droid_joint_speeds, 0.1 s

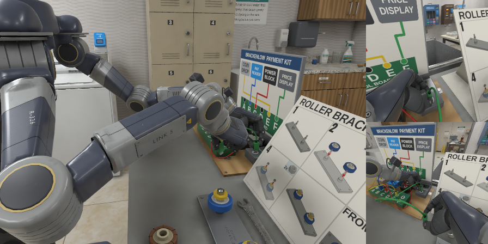R joints 66 62 -78 98 78 -57 29, 525 -179 140, -5 57 -82, 100 10 0, 5, tips 7 32 124, 16 59 125, 6 45 63, -10 43 56, -22 42 51. L joints -2 53 -36 51 33 -45 35, 693 -70 76, 8 -54 -84, -99 3 -11, 6, tips 12 -32 124, 16 -60 126, 7 -45 63, -10 -43 56, -22 -42 51. Torso joints 565. Base. Camera 305 -746 426, 18 92 -35, 98 -19 0

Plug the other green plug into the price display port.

[-0.01, 0.01, 0.01, 0.00, 0.01, -0.01, 0.01, 1.00, 0.000, 0.000, 0.000, 0.000, 0.000, 0.000, 0.000, 0.000, 0.000, 0.000, 0.000, 0.000, 0.000, 0.000, 0.000, 0.10, 0.07, -0.31, -0.06, 0.17, 0.12, 0.10, 1.00, 0.000, 0.000, 0.000, 0.000, 0.000, 0.000, 0.000, 0.000, 0.000, 0.000, 0.000, 0.000, 0.000, 0.000, 0.000, -0.007, 0.000, 0.000, 0.00]
